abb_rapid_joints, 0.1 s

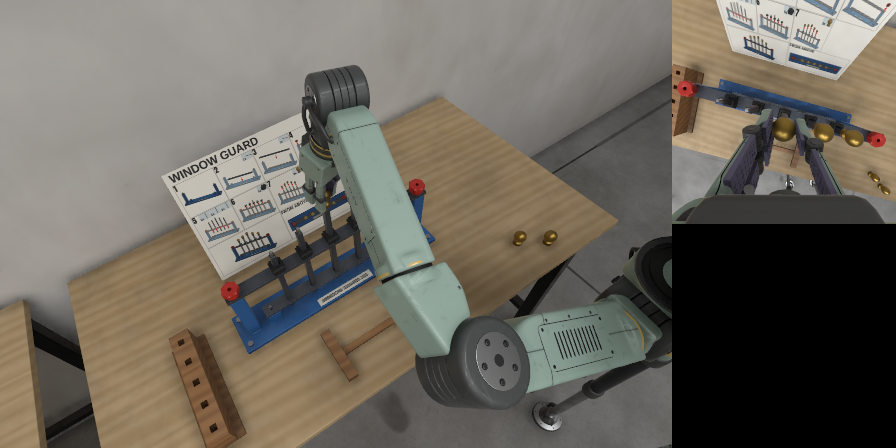R joints -64 111 66 87 76 100 154, 758 129 328, 26 -2 -97, -8 -100 0, 27. Torso joints 595. Base. Camera 398 461 874, 43 -42 -80, -78 -62 -9
MoveAbsJ [-63.5,110.6,66.3,87.4,75.7,99.7,154.2], vmax, fine, tool0;
g_MoveTo 26.7;
Set_torso [594.6];
Set_base [0.0,0.0,0.0];

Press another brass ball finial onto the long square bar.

MoveAbsJ [-64.0,109.7,66.8,88.9,76.3,98.8,153.7], vmax, fine, tool0;
g_MoveTo 0.0;
